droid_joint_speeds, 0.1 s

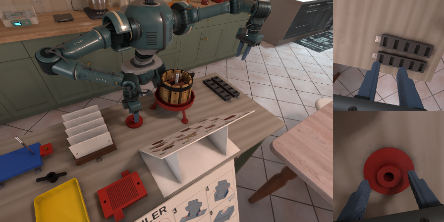R joints 76 78 -96 130 75 -77 -29, 314 -306 49, -1 0 -100, 99 -13 -1, 60. L joints 116 48 -101 92 109 -98 -53, 476 251 290, -1 -2 -100, -99 13 1, 28. Torso joints 379. Base. Camera 845 -563 677, -52 47 -71, 62 78 6

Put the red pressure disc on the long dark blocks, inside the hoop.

[-0.14, -0.05, -0.07, -0.08, -0.15, 0.14, 0.01, 0.46, 0.00, 0.00, 0.00, 0.00, 0.00, 0.00, 0.00, 0.75, 0.000, 0.000, 0.000, 0.00]
